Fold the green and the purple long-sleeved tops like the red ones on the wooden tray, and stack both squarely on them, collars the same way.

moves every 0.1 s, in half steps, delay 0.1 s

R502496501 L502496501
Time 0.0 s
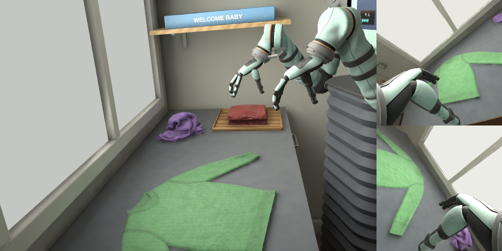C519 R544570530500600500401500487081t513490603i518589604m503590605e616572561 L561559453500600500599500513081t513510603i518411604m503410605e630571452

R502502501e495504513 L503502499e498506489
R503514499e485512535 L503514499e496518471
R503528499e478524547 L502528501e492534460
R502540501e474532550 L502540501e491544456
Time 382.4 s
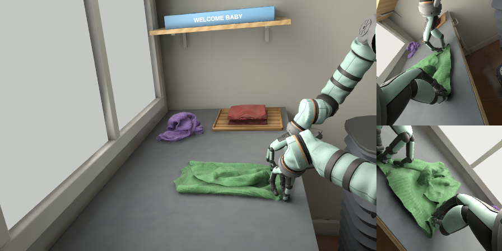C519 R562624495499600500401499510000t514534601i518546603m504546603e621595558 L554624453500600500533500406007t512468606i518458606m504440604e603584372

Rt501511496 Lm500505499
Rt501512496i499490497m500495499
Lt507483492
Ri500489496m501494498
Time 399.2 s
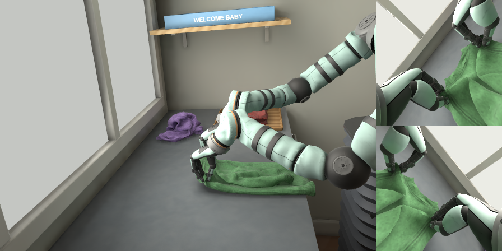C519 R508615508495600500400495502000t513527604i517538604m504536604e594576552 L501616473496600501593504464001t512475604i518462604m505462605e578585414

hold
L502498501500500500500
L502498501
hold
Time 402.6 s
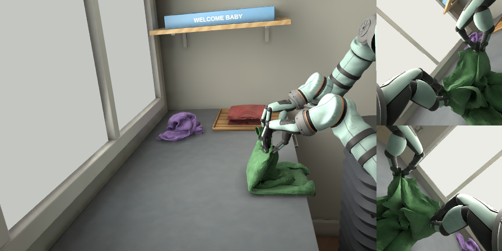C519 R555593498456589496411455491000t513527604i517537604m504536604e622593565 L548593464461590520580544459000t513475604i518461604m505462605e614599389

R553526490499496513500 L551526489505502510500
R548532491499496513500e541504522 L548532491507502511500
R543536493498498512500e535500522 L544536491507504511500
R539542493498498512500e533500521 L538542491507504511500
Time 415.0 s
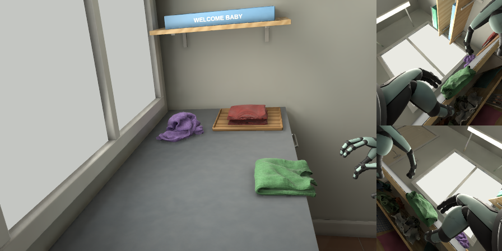C519 R614620488424564492436423493058t513504604i518575606m503575605e686597563 L606619451434564538556577469057t512496605i518426605m503426605e708594387

R454516504499508515500 L456516515508494514500
R454516504499506515500 L455514517506496513500
R454516504499506515500 L455512517506496513500e441520508
R454512504499506515500 L456512515508494514500
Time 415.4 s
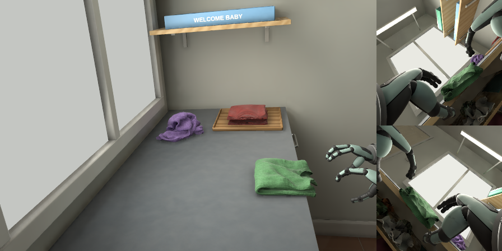C519 R603624489416554495446416497060t513503604i518576606m503576605e681599558 L596623454426555539548584475059t513497604i518425605m503425605e696600389

R453512506501506515500 L456512515508494514500
R453510506501506515500 L456512515506496513500
R456508504499506513500 L458510516506496513500
R464506504500504511500 L465506512505496510500
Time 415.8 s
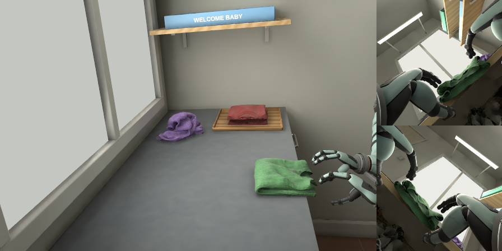C519 R591627490410544499456410500060t513503604i518576606m503576605e675600551 L585626458419544539540590481060t513497604i518425605m503425605e683604392

R477502504501502509500 L477502509502496507500
R489500502500502504500 L490500505500498504500
hold
hold
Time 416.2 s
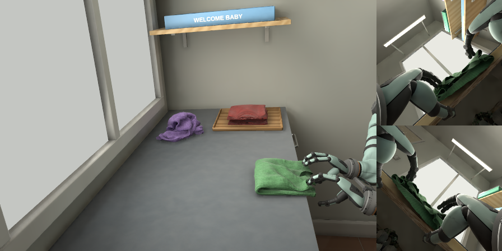C519 R585628491407538501462407500060t513503604i518576606m503576605e671600546 L579627460415538538535592485060t513497604i518425605m503425605e676605396

Rt500499500 Li500499500m500499500
R502496501t500494500i500506500m500506500 L500496500t500506500i500494500m500494500
R502494501 L500492500
R500490500 L500488500i500495500m500495500
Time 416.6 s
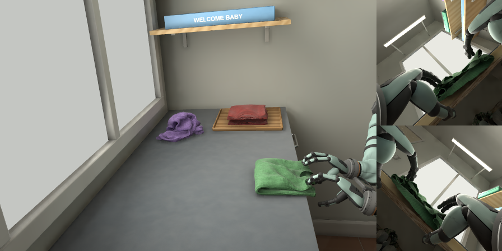C519 R585628491408538501462408501066t513500604i518579606m503579605e671600546 L579627460416538538535592484066t512500605i518422606m503422606e676605396

R500488500 L500484500502500501500
R499488502 L500486500
R495490502 L497488501
R490494503 L490490503
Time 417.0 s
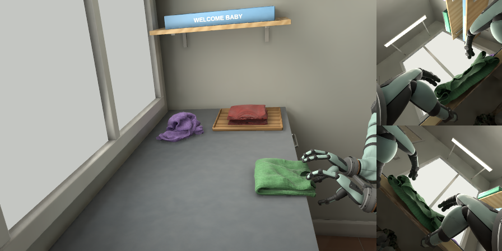C519 R585626491408538501462408501072t512497604i518581606m503582605e671600547 L578625460415538538535593485072t512503604i518418605m503419605e676605396

R486496503 L484494503
R481496504e481494499 L481496504
R480496503e479494498 L481496504
R481496506 L481494504
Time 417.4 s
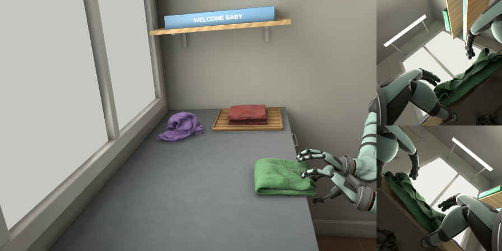C519 R581626492407538501462407500072t512497604i518582606m503582605e668599547 L575624461415538538535593485072t512503604i518418605m503419605e674605397

R483494504 L481492504
R486492503 L486492503
R491490501 L490490503
R496486500 L496486500
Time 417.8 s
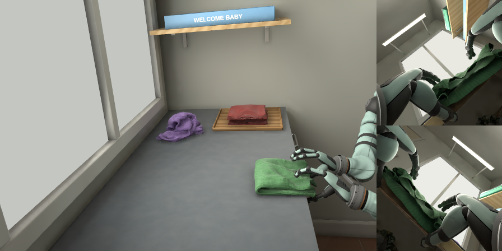C519 R577625493408538501462408501072t512497604i518582606m503582605e666598547 L571623461415538538535593485072t512503604i518418605m503419605e670605398

R500482500 L500482500
R502478501 L502480501
R502476501 L500480500
R500476500 L500480500t500499500
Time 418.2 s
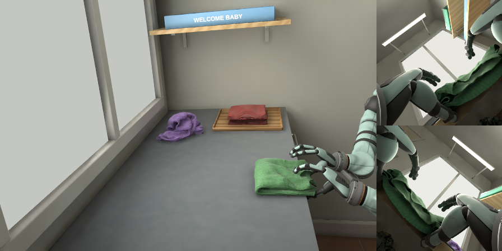C519 R576621493408538501462408501072t513496604i518582606m503582605e665598548 L570620461416538538535593485073t513504604i518418605m503419605e671606398

R499476502499500502500 L500482500
R497476501 L499482502
R498478499 L499482502t500498501
R497482501t500503501 L498484499t500497501
